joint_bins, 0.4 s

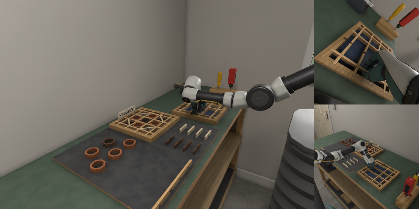R joints 47 -9 42 -42 -89 92, 607 -246 26, 2 1 -100, 10 -100 -1, 4, tips 14 37 125, 22 56 125, 3 57 125, -10 40 66, -21 39 59. Torso joints 396. Base. Camera 152 658 469, 59 -72 -36, -78 -63 -2

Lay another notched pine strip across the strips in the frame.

128 128 128 128 128 128 33 128 124 128 127 134 129 127 132 128 128 128 128 128 128 128 128 128 128 128
